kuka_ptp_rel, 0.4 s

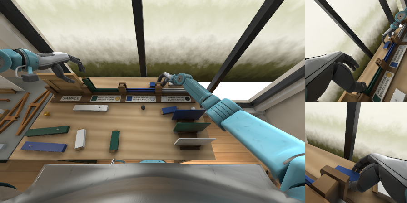R joints 54 7 -44 41 62 -30 10, 665 -53 20, 5 54 -84, 99 7 10, 34, tips 16 21 124, 24 70 125, 7 70 126. L joints 25 65 -2 120 69 -69 9, 483 337 263, 19 -8 -98, -91 37 -20, 49, tips 15 -14 124, 24 -79 125, 7 -79 125. Torso joints 328. Base. Head 0 56. Camera 132 0 572, 56 0 -83, 0 -100 0

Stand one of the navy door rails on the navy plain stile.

R: PTP_REL {A1 -0.12, A2 0.86, A3 -0.23, A4 2.46, A5 -1.85, A6 -1.07, A7 2.81}
R: GRIP(15.6)
R: SET_thumb({thumb_x 0.5, thumb_y 9.1, thumb_z -2.0})
R: SET_index({index_x -0.5, index_y -4.9, index_z -1.3})
R: SET_middle({middle_x -0.1, middle_y -4.9, middle_z -2.0})
L: GRIP(49.7)
